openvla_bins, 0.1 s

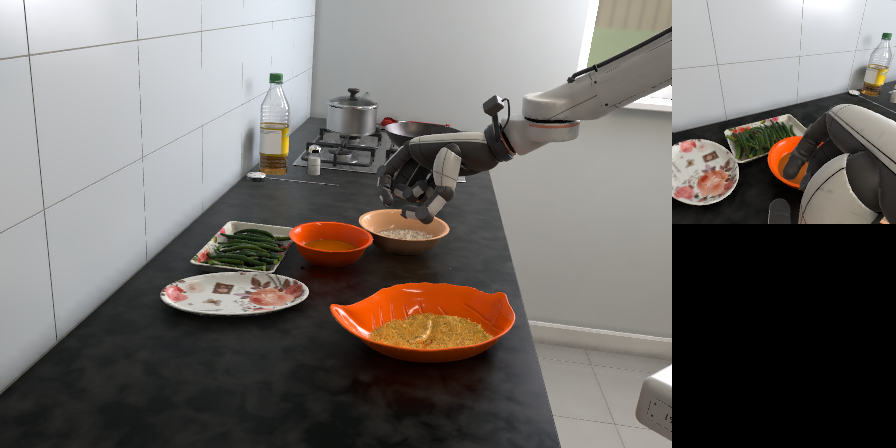R 98 -18 1082, -56 83 2, -58 -42 70, 14, tips 24 42 155, 25 92 157, 9 62 105, -14 57 94, -30 55 84. Camera 1398, 6 -94 -34

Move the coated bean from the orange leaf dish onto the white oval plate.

135 138 117 127 116 121 26 128 128 128 128 128 128 128 128 128 128 128 128 128 128 128
